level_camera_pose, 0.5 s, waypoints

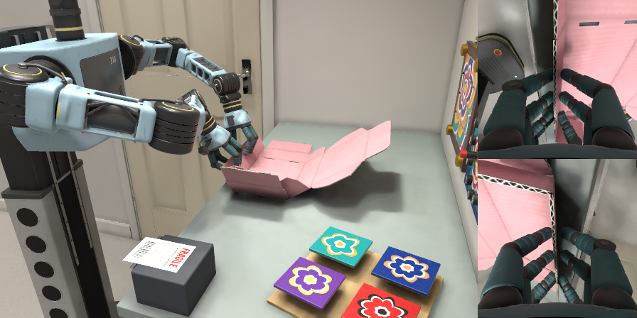R -39 469 1018, 48 88 4, -84 44 32, 8, tips 18 -13 131, 19 12 130, -19 11 130, -19 -11 130. L -4 465 1111, 22 93 -30, 89 -31 -32, 3, tips 18 11 129, 19 -8 129, -19 -9 130, -19 10 129. Base. Camera 517, -2 40 91, 100 5 0
R490617505548588504416544532008t500500500i500500500m500500500r500500500 L499616528522593470589469468003t500500500i500500500m500500500r500500500 B500500500

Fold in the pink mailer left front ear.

R490617505548588504416544532000t500514494i500480491m500481491r500519491 L499616528522593470589469468011t500503501i500493501m500494501r500504501
